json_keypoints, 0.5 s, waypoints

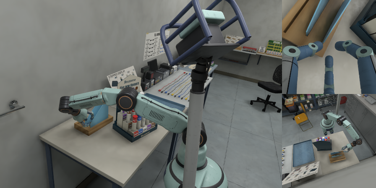R 626 62 115, 1 -68 -73, -100 -1 0, 28, tips 0 -22 146, 19 11 147, -19 11 147. Base. Camera -168 911 853, 42 -81 -41, -86 -50 11
{"arm": {"points": [625.2, 143.7, 202.7, 649.9, 62.4, 114.6, 602.1, 61.9, 114.7], "thumb": [0.0, -22.1, 146.5], "index": [18.7, 10.9, 146.6], "middle": [-18.8, 11.1, 146.8]}, "base": [0.0, 0.0, 0.000]}

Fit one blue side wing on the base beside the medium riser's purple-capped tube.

{"arm": {"points": [637.7, 132.2, 202.6, 656.4, 50.8, 113.1, 608.4, 52.8, 114.2], "thumb": [0.0, -22.0, 146.5], "index": [19.5, 10.8, 147.0], "middle": [-19.0, 11.3, 146.9]}, "base": [0.1, 0.3, 0.000]}
